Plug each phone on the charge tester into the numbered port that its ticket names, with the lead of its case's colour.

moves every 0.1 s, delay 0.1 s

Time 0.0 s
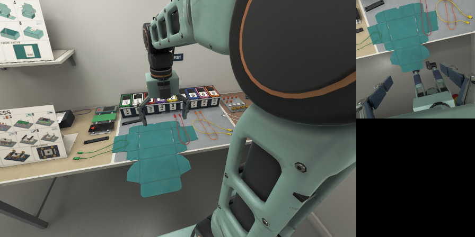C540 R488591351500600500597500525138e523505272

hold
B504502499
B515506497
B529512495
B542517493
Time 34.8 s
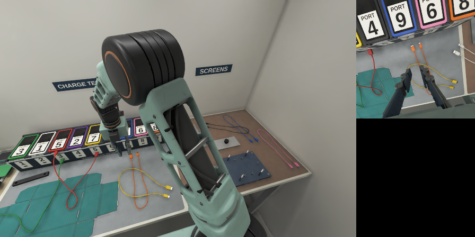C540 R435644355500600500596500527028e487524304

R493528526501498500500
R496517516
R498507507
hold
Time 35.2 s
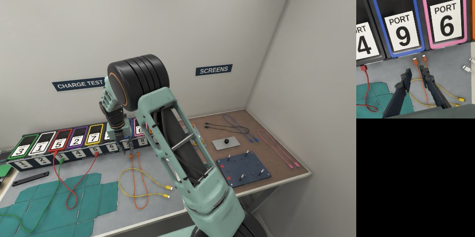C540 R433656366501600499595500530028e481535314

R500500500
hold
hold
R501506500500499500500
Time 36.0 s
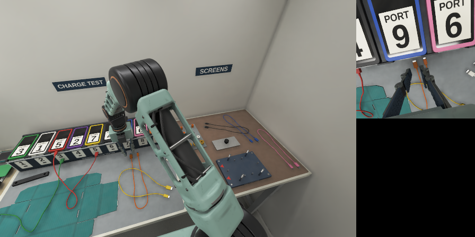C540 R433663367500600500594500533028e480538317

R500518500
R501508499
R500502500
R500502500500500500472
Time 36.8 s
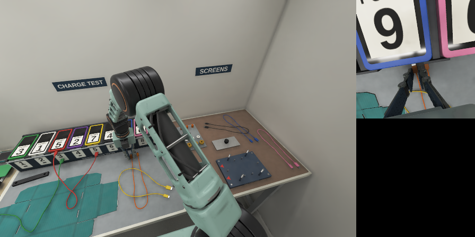C540 R434671367500600500594500535015e478542319

R499501499500500500500
R499496500
R500488500
R509479502500501500500
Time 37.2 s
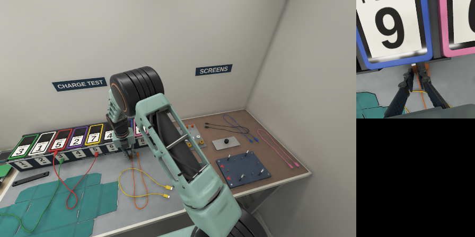C540 R433671367500600500594500535014e478542319

R524474504500503500500
R537479508500505500500
R543489512499507500500
R534498514499506499500
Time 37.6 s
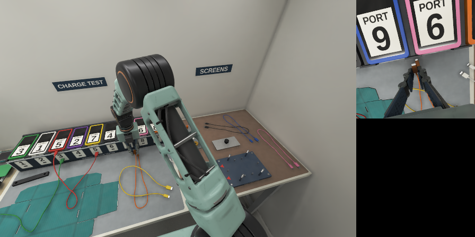C540 R442662369499600501595500531014e485534317

R516500516
R502500512
R499501505500500500500
hold
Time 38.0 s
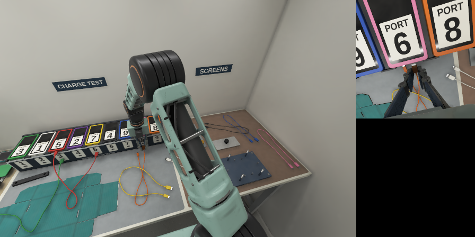C540 R451661375500600500597500526014e489534319

R500500500
hold
R499500501
R498500504
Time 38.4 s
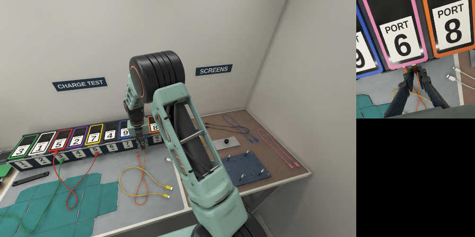C540 R451661375500600500597500526014e489534320

R497500507
R498500508
R498499508
R498499509501500500500
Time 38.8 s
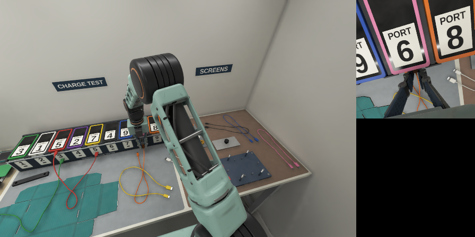C540 R450661378500600499597500526014e489535321

R497499510
R497499512
R496500514
hold
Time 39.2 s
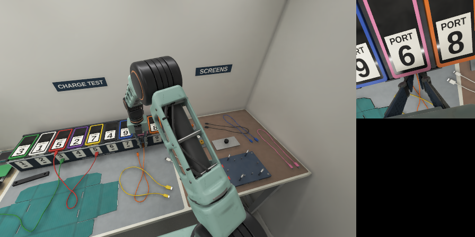C540 R450661380501600498597500526014e488537323

hold
R498500504
R499500500502500501513
R500499499
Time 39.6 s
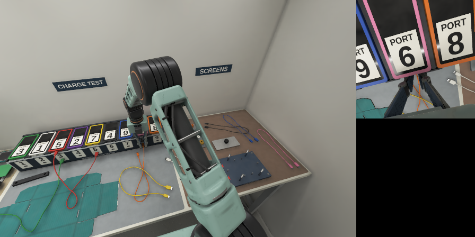C540 R450661380500600499597500526014e488538323

hold
R500500499
R500499499
R501495498500502500500
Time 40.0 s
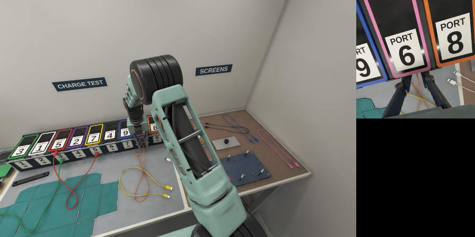C540 R450661379500600500597500526028e488537322

R504490495500506500500
R511489486500517500500
R517491477500527500500
R522495469500534500500
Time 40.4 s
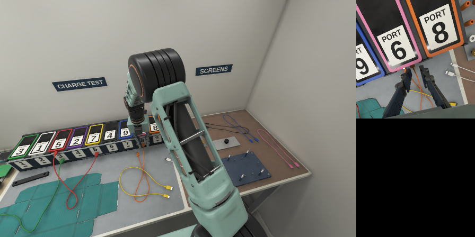C540 R453657375500600500600500508028e489533318

R524498467500537500500
R525500465500539499500
R525500465499539499500
R525500466499539500500
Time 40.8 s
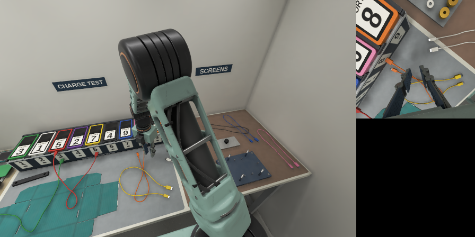C540 R463656360500600501588501453028e491523307

R526500466499539500500
R526500465499539499500
R525500465500539499500
R525500465500540500500
